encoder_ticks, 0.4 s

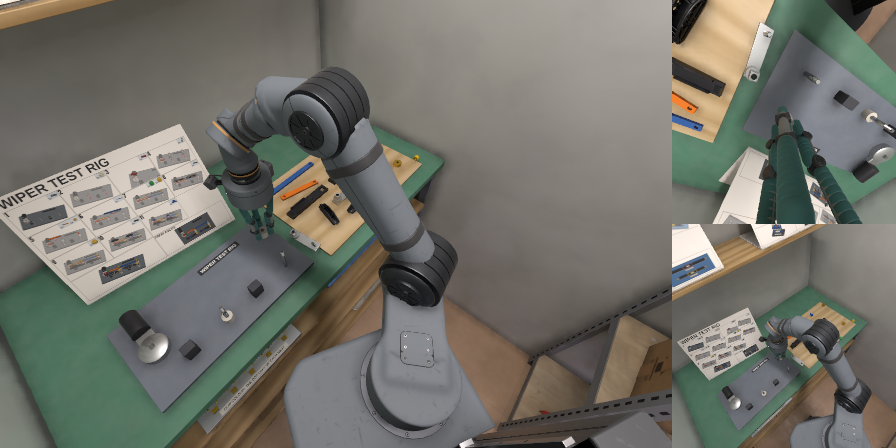R joints 28 -65 31 96 -16 60 97, 513 160 101, 2 1 -100, -97 -23 -2, 23. Torso joints 745. Camera 10 143 731, 57 -21 -79, -35 -94 0
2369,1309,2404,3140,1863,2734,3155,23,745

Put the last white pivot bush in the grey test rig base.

2417,1225,2273,3278,1866,2738,3188,1,745
